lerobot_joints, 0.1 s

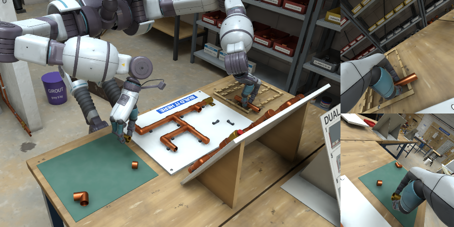R joints 149 49 -117 114 74 -103 136, 716 -297 877, 1 0 -100, 27 -96 0, 9, tips 21 36 153, 24 77 155, 9 54 80. L joints 148 37 -125 93 84 -98 143, 803 315 831, 0 0 -100, 5 -100 0, 6, tips 21 -39 153, 24 -75 155, 9 -55 79. Torso joints 274. Base. Camera 1481 -783 1607, -61 55 -57, 65 76 4
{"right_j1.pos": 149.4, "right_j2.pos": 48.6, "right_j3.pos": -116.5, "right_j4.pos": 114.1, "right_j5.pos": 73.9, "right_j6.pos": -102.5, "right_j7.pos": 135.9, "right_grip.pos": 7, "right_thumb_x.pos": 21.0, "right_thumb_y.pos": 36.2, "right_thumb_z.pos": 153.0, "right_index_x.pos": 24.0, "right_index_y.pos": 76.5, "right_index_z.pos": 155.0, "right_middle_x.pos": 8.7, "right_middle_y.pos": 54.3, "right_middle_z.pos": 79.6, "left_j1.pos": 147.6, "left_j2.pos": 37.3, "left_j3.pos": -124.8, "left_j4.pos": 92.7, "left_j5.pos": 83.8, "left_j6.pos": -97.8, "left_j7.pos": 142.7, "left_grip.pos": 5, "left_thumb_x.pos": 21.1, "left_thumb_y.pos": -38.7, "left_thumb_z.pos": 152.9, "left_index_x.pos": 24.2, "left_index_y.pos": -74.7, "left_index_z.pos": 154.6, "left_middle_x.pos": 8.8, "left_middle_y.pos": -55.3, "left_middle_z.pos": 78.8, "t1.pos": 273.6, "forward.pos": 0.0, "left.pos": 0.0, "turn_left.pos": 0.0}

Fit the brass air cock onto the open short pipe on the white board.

{"right_j1.pos": 149.8, "right_j2.pos": 49.6, "right_j3.pos": -116.1, "right_j4.pos": 115.7, "right_j5.pos": 69.9, "right_j6.pos": -98.8, "right_j7.pos": 128.1, "right_grip.pos": 0, "right_thumb_x.pos": 22.6, "right_thumb_y.pos": 52.8, "right_thumb_z.pos": 147.9, "right_index_x.pos": 26.1, "right_index_y.pos": 58.6, "right_index_z.pos": 148.8, "right_middle_x.pos": 8.7, "right_middle_y.pos": 55.2, "right_middle_z.pos": 78.9, "left_j1.pos": 147.6, "left_j2.pos": 37.3, "left_j3.pos": -124.8, "left_j4.pos": 92.7, "left_j5.pos": 83.8, "left_j6.pos": -97.7, "left_j7.pos": 142.6, "left_grip.pos": 0, "left_thumb_x.pos": 23.4, "left_thumb_y.pos": -56.2, "left_thumb_z.pos": 147.6, "left_index_x.pos": 26.8, "left_index_y.pos": -58.0, "left_index_z.pos": 148.8, "left_middle_x.pos": 8.8, "left_middle_y.pos": -55.4, "left_middle_z.pos": 78.6, "t1.pos": 273.5, "forward.pos": 0.0, "left.pos": 0.2, "turn_left.pos": 0.0}
